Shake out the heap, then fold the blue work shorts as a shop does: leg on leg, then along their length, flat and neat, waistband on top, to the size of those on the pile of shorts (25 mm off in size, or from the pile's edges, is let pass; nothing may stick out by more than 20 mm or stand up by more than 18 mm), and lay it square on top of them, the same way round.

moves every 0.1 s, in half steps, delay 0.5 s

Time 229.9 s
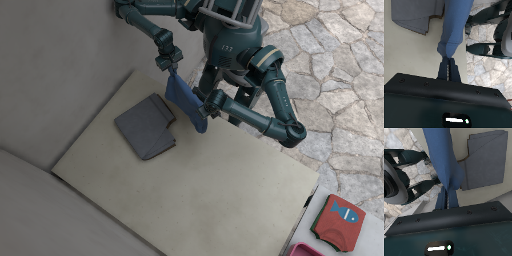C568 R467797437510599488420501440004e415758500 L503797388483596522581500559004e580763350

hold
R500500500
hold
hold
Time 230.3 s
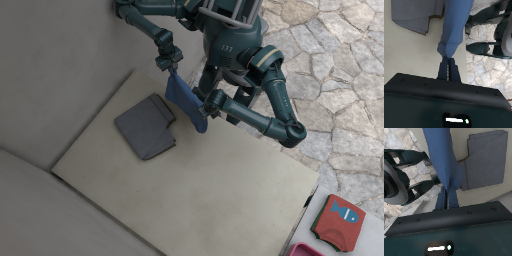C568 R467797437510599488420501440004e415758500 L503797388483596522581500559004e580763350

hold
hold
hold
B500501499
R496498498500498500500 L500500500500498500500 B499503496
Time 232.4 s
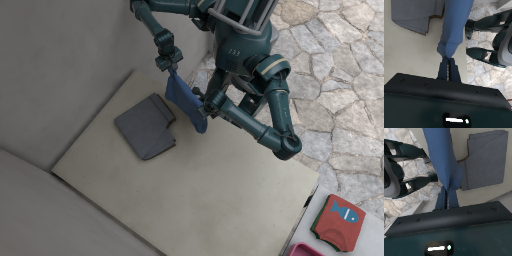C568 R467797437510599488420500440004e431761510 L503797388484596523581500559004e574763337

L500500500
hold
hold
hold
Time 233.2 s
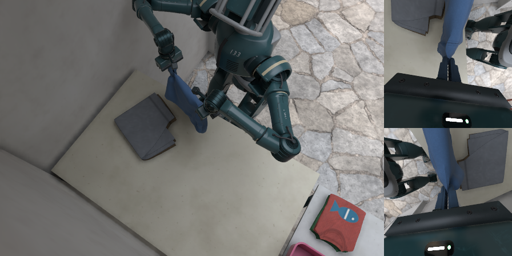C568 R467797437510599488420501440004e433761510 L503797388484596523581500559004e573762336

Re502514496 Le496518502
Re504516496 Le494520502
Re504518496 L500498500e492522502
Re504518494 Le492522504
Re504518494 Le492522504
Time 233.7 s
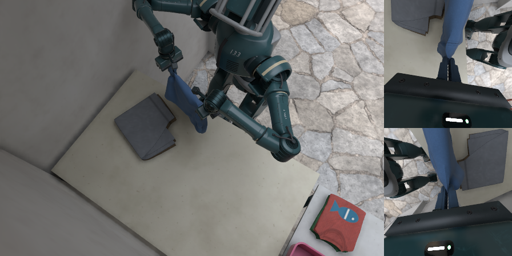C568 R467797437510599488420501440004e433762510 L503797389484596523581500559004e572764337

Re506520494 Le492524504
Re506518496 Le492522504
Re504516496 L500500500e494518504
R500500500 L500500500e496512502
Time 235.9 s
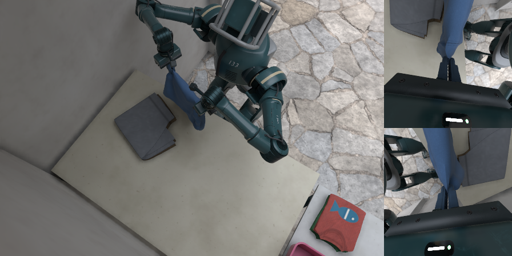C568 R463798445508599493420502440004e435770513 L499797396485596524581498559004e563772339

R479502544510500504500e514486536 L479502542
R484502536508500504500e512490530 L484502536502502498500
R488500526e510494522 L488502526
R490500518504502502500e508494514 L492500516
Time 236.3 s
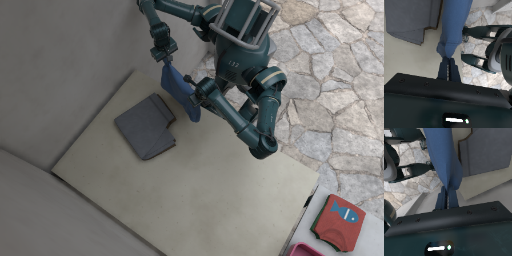C568 R458799456505600500419504441004e437767524 L493798407487596525581496558004e552769342

Re506490508 L496498508
R500498504
R500498502 L500500502
hold
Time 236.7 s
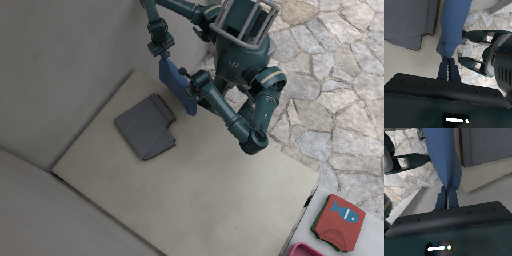C568 R455799462503600504419505441004e440766530 L490799414488596526582495557004e545767345

L500500500
hold
hold
R500500500
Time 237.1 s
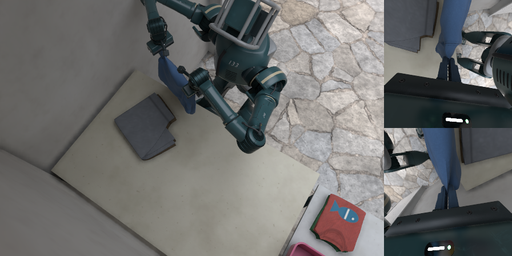C568 R455799464502600505419505441004e440765532 L490799415488596526582495558004e544766346

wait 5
R496508498504500498500 L498508498502500498500
R494520494508500498500 L494520494504502496500
R490534492510500496500 L490532490506504492500
R486542490512500494500e492506478 L486542488506504490500
R484546488512502494500 L486546490506502492500
R484546488510502494500 L484546488506502492500
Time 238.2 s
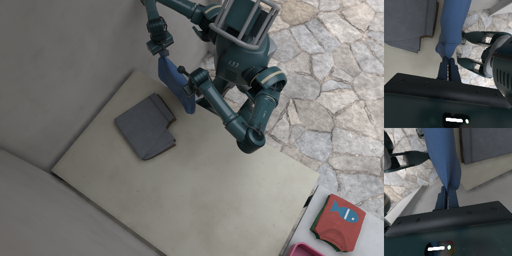C568 R454799464502600505419505441004e440765531 L490799415488596526582495558004e543767346

R484546488506500494500 L484546488504502494500
R482546488504500496500 L484548488504504494500
R482546488504500496500 L484548488504502496500e498520496
R482546488504500496500 L482546486504502496500e496520498
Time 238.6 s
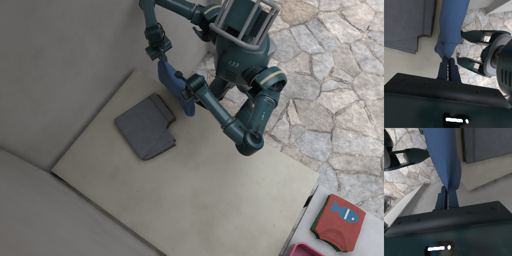C568 R452807462506599513419513442004e438767527 L487806413494595530582488556004e542773344

R480544486502502494500 L482544486502502496500
R476542484502502494500 L478542484502502496500
R472538482500500496500 L474540482502502496500
R470538480498500496500 L472538478
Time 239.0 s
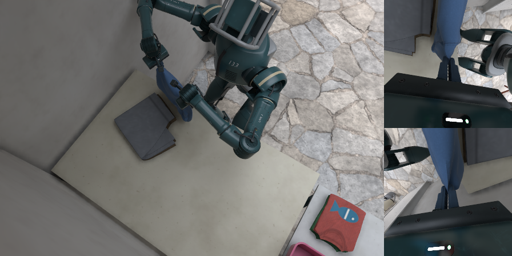C568 R448818459510598518420519443004e436771523 L483818410499594534583482553004e540779343

R468536478498500496500 L468534476502500498500
R466530476498500496500 L466528476502500498500
R462520474498500496500 L464522474
R462512474496500496500 L462514472
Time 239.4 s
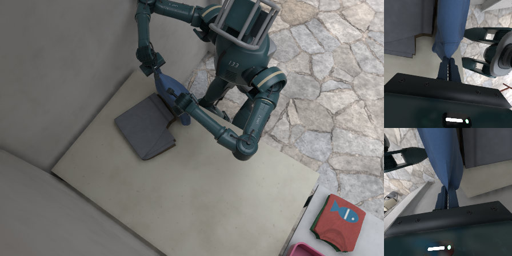C568 R444826456514597520420523444004e434776520 L479825407501594535583479552004e538784344

R460506471494500496500e498500476 L460508469
R458504469494500496500 L460504469
R456504469494500496500 L458504469
R458506469492500496500 L456504469
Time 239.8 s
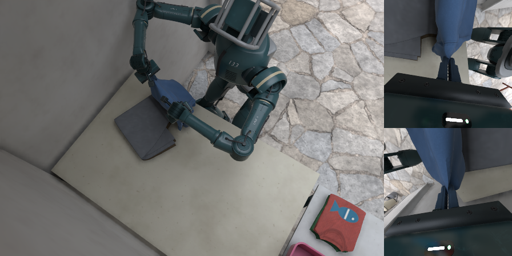C568 R437833451517597518421525444004e433779515 L473832402504593537582476551004e535787345

R456504469492500496500 L456504467
R456502469490500498500 L458504467498500502500
R456504467488500498500 L456504469496500504500
R458504469486502500500 L458504469496498504500
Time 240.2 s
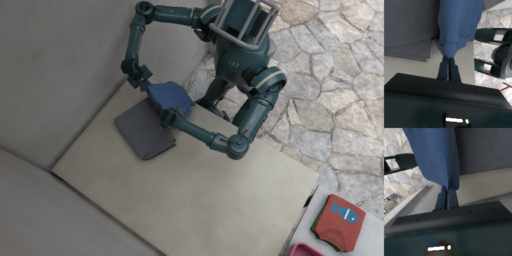C568 R429834445521597515422525443004e433780509 L464834396503593537582476551004e531788347

R464504476488502500500 L466502476496498504500
R474500482492500500500 L476502482
R486500490496500500500 L486500490
L496500496498500502500
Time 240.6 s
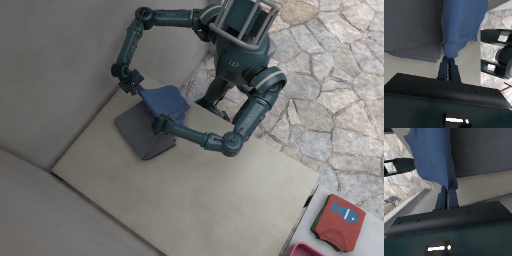C568 R420835438523597508423524441004e433783503 L455835389503593537583477552004e525789351

hold
hold
hold
hold
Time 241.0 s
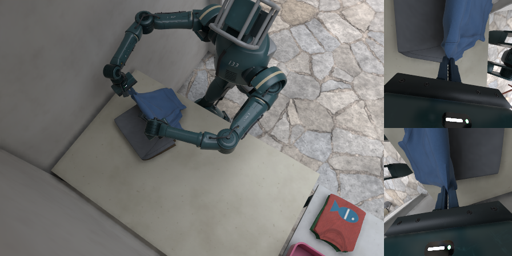C568 R413836433524597501423520440004e433784500 L449835385500594535583480553004e522789353

hold
hold
R494502496498500500500 L494504494
R486508490498500502500 L486510490498498502500
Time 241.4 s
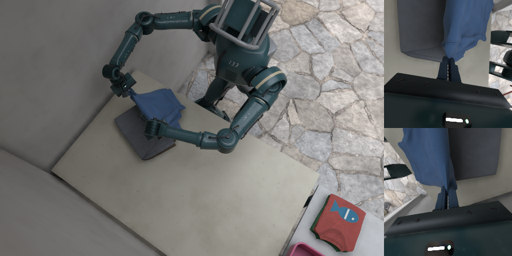C568 R413836433524597501422520440004e433784500 L448836385499594534583481553004e523789353

R478516484498500506500 L478516484498498504500
R474520480498502508500 L472520480496498506500
R470522480496502508500 L470524480496498506500
R470522480496500508500 L470524482494498506500
R472524480496500508500 L472524480494498506500
R472524480496502508500 L472526480494498508500
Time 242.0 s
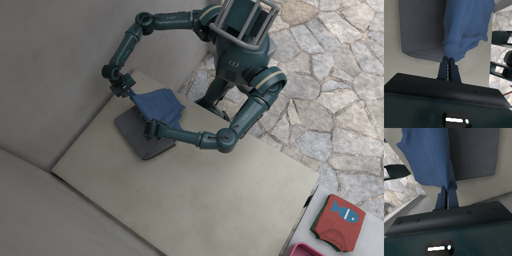C568 R410838431522597500422518440004e433785498 L446837383498594533582483554004e521790354

R472526482496502508500 L474526480496498508500
R474526480494502508500 L474526480496498508500
R476528482494502510500 L474528482494498508500
R474528482494500510500 L476530482494498508500
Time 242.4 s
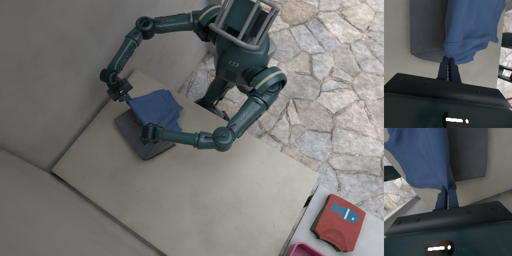C568 R405843427517598497421512440004e434787493 L440842378494595530582488556004e518792357

R474530482496500510500 L478530484494498508500
R476532482496502508500 L476530484494496508500
R478532484496502510500 L476532484494496508500
R478532486494502510500 L478532484494498508500
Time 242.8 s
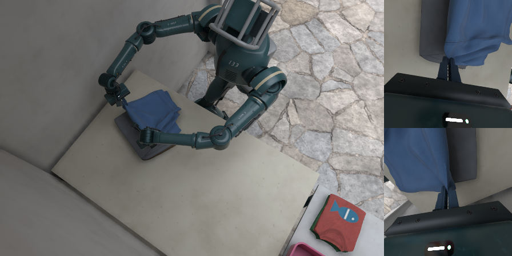C568 R400848423513599494420507441004e434790489 L435847375489596527582493557004e516795359

R482526488496500508500 L482528488496498508500
R486518490496500506500 L488518492496498506500
R494510494 L494510494
hold
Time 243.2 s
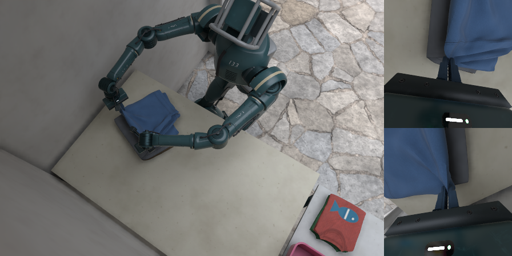C568 R395854420507599491419500441004e436794485 L430854371483596523581500559004e514798361

hold
hold
hold
hold
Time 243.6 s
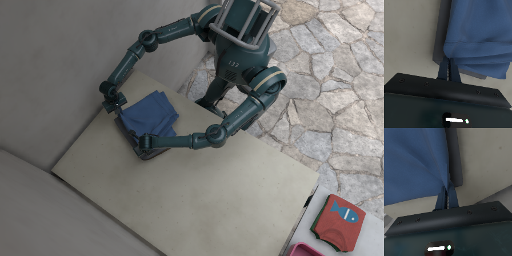C568 R392859417501599488419494441004e436796483 L427859369479596520580505560004e513800363

hold
R496504498 L498504498
R494506498500500502500 L496506496498500502500
R492510494498502504500 L494510494
R492512494 L492512492496498504500
R490514492498500504500 L490514494
R490514492498500504500 L490514492496498504500
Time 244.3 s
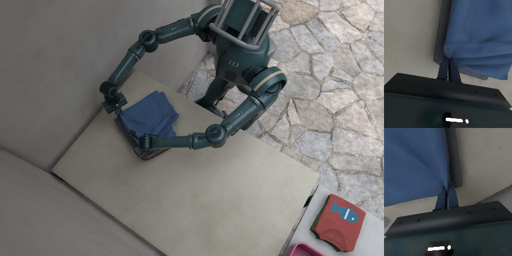C568 R391860417501599488419494442004e436796483 L427859369479596520580505560004e513800363

R492512494 L492512494
R492510496 L494510494
R496506496500500502500 L496508496498500502500
L498508496
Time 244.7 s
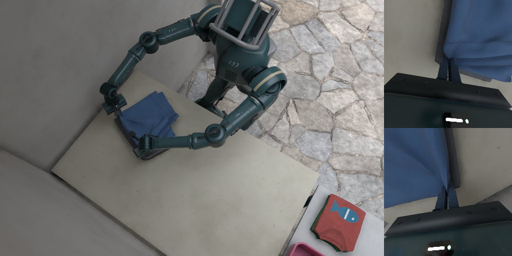C568 R390862416499599487419492442004e437798481 L425862368477596518579508561004e512801364

hold
hold
R496502498
R496502498498500500510 L496506496498500500510
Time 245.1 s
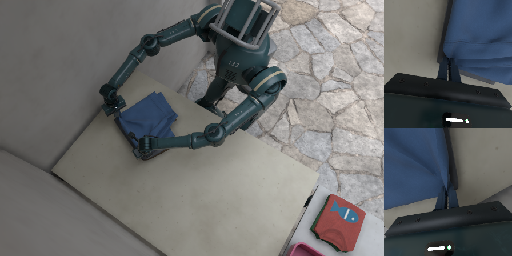C568 R389864415498599486419491442004e438799479 L424863367475595517579509561005e512802364

R494502498498500502508 L494506494498500502508
R494502498498500502513 L494506494498498502515
R496498496498500502500 L496502496498498502500
R496498496498502502507 L496500498496500502508
R496498496 L496500498
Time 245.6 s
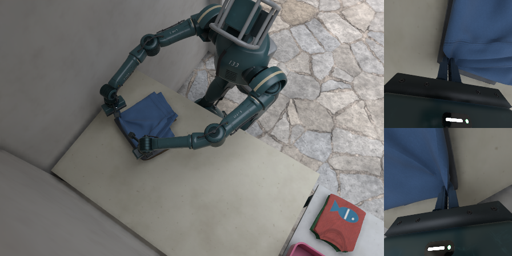C568 R388864415498599486419490442013e438799479 L424863366475595517579510561011e512802364

R496500498498500502500
L498500498
hold
hold
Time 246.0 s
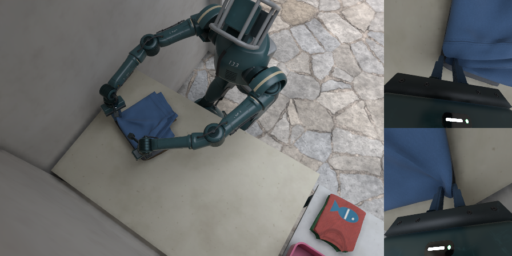C568 R387863415496599485419488443025e438799480 L423863366474595515578512561026e512802365

L500500500500498500500
hold
L500500500
hold
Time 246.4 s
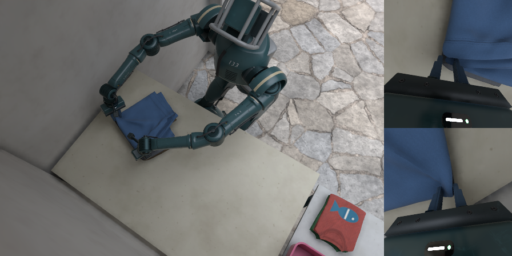C568 R387863414495599484419487443026e438799480 L422863365474595515578512561026e511802365

R500496498 L500496500
R500490498500500500504 L498490500500500502504
R498484498498500502500 L498482500
R498480498498500502504 L498478498498500504507
R498480498498500500500 L496476498
R498480498498500500500 L496478498
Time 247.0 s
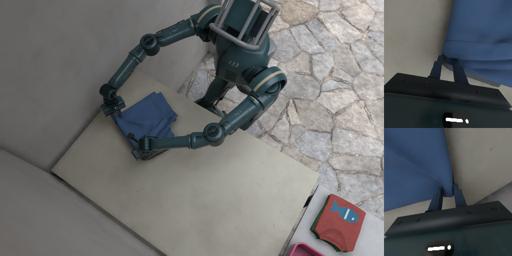C568 R387863414495599484419487443026e438799480 L423863365474595514578512562026e511802365

R498482498 L498482500500500502500
R498486498498500502500 L498488500
L500492498
hold
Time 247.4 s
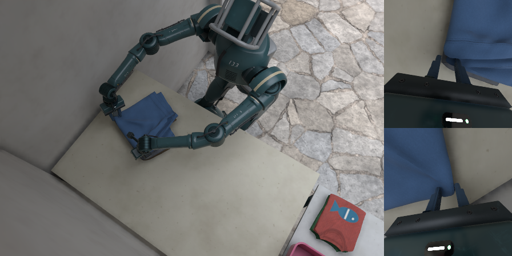C568 R387860414495598483419486443033e437797481 L422860365472595514578514561033e512800363

L500500500
hold
R500498502500500498503 L500500502500500500503
R504488504 L504488504
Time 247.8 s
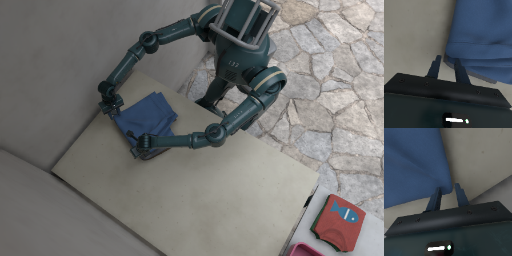C568 R386857413494598481419484443033e437795482 L422856365471595513577515562033e513798363

R512476508498500496500 L512476508502500500504
R520462514496500494500 L520462512504500498500
R526452520496500490504 L526454518504502496500
R532452522496500490500 L530452522504502496500
R534456524496498490500 L534456524506502496500
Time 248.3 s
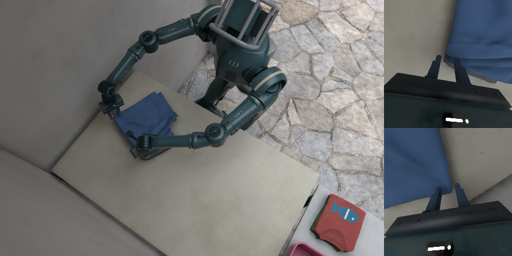C568 R386856414495598481419485443036e437795482 L422856365471595514577515561036e513798363

R538460528498498488500 L538460526508502494500e524472478
R540462531500498486500 L540462529508502494503
R542466531502498486500e498476538 L542468531508504492500
R544472531502496486500e498482536 L544472531510504492500
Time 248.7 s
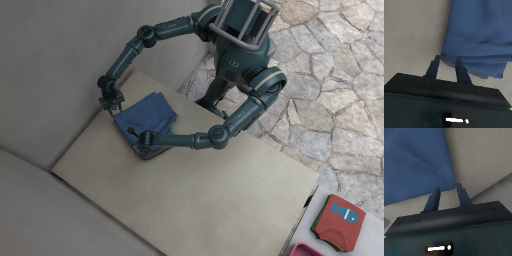C568 R391848417499598479418487444040e434790491 L426848368472595516578513561037e517793358

R538478526500498488500 L538478526508502494500
R528484520500498492500 L528484522506502496500
R516492512 L516492512
R506498504500500498500
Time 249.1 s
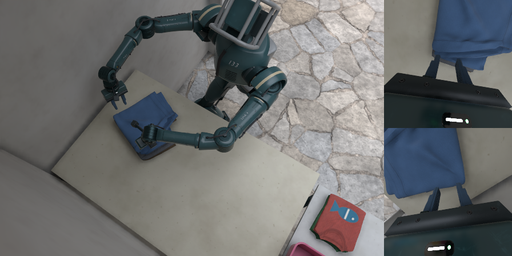C568 R399840423508597478418494443040e432786501 L434839374476595521579507561040e523789353

R500500500500500498500
hold
hold
R512504504504500502497 L496502496500500500503
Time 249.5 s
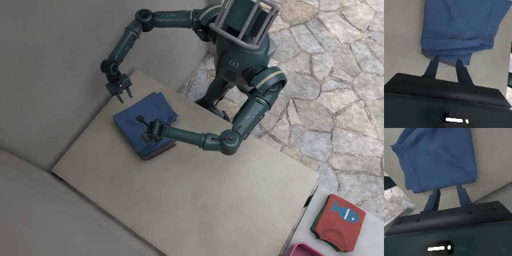C568 R406835428514597479419499441040e432785506 L441835379480594526581501559040e526787351

R526506510508500504490 L490502492498500502510
R542508519512500508500 L484500488496498502500
R552512525514500510493 L478500486496498504508
R556514527516500512500 L476500488494498504500
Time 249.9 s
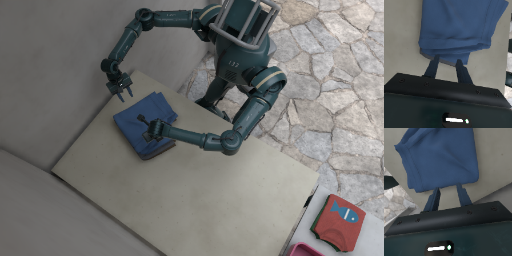C568 R406835428515596479419500441040e432785506 L441835379480594526581501559040e526787350

R556516527516500512493 L474500492494498504506
R556518527516500510500 L474498496494498506500
R554520529518500510494 L476500500494498506507
R552520529518500510500 L478500504496498504500
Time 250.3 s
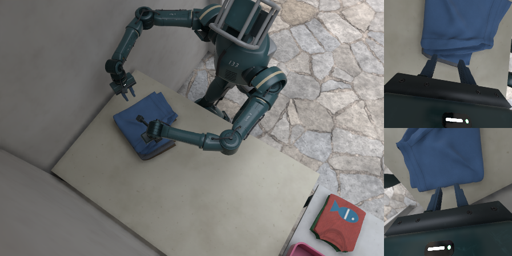C568 R414837431510598486419500441023e432783510 L438835377478595524580503560058e524787352

R552522529516500510500e502488500 L480500510496498504508
R554524531514500510500 L478500518
R558524533512500508500 L476500524498500502507
R560528535512500506500 L470498532
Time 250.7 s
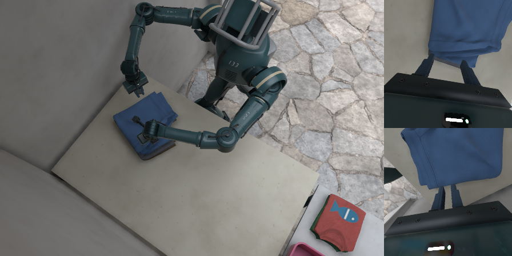C568 R424840436503600496419500441011e432782513 L434835376475595520579508560068e521787354

R556530535512500506491 L466500536500500500508
R552534533512500508500 L461500542
R546536529512500508500 L459500543500498500507
R536538524510500506500 L461500546
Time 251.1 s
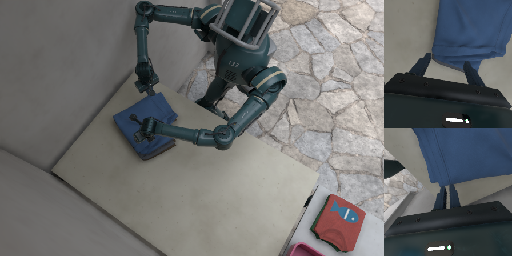C568 R437846444494599508419500441009e433780513 L428835379473595518579511561086e517787358

R524542518508500506500 L463500548500500500506
R514548510506500504500 L465500550
R508552504e498520482 L467500552500500502503
R504546502 L475500544
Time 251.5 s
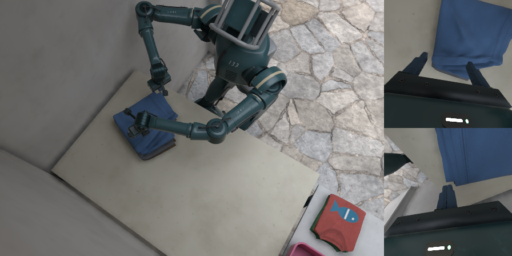C568 R447852450488598516419500442000e432782511 L421835387473595518578511561101e510787367

R502534502 L482500534
R500518500 L490498518
R500506498
hold
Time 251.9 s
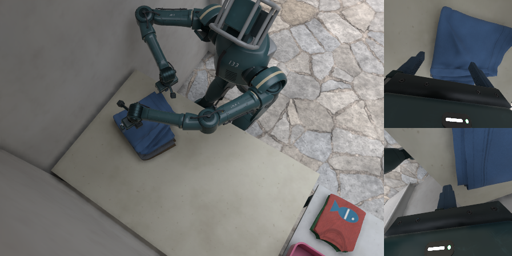C568 R451861453485597521419500441000e432786507 L414835396474595518578510561110e502787378

R500500500
hold
R498500502
R496500500
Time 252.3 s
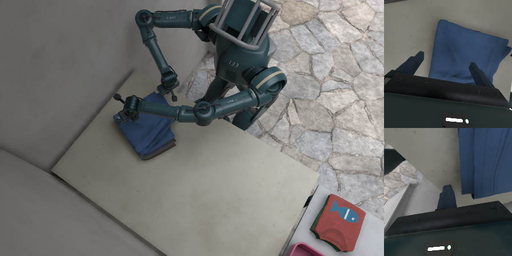C568 R451867453485597521419500442000e432788507 L411835403473595518578511561110e500787383

R492500500
R490500500
R488500500500498498500
R490500498
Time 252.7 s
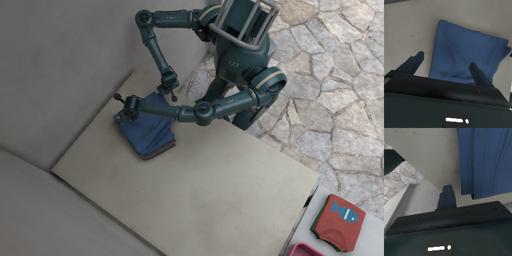C568 R451867453485597521419500442000e432788507 L411835402473595518578511561110e500787383

R490498496498500500500
R492498496
R490500496
R490500494
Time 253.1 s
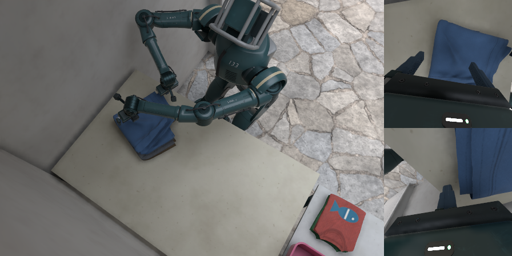C568 R450867453485597521419500441000e432788508 L411835402473595518578511561110e500787383

R492500494
R492500494
R492500494
R492500492
